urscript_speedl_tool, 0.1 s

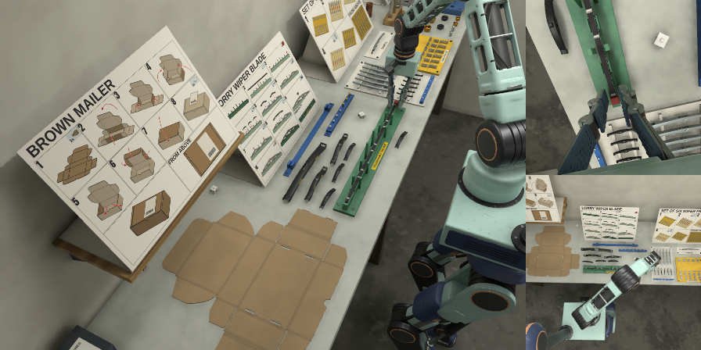R 377 1023 1262, 0 100 -1, -89 1 45, 21. Base. Camera 1926, -5 73 68, 100 7 0

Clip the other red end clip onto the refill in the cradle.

speedl(in_tool([0.030, 0.014, -0.068, -0.05, 0.03, 0.04]), a=5)
rq_move(216)
set_base([0.000, 0.000, 0.00])
